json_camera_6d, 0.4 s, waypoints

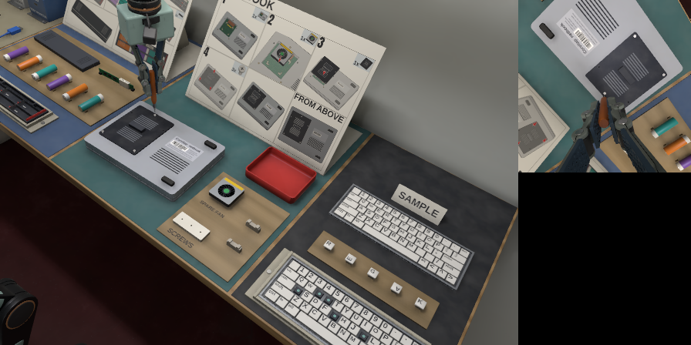R -237 -194 1006, -9 69 72, -86 31 -41, 11. Base. Camera 739, 9 -68 -73
{"arm": {"position": [-0.237, -0.194, 1.006], "rotation": [0.509, 0.650, -0.564, -0.856, 0.314, -0.411], "gripper": 0.011}, "base": [0.000, 0.000, 0.000]}

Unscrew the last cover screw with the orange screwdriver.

{"arm": {"position": [-0.235, -0.194, 1.006], "rotation": [-0.291, 0.667, -0.686, -0.952, -0.276, 0.135], "gripper": 0.006}, "base": [0.000, 0.000, 0.000]}
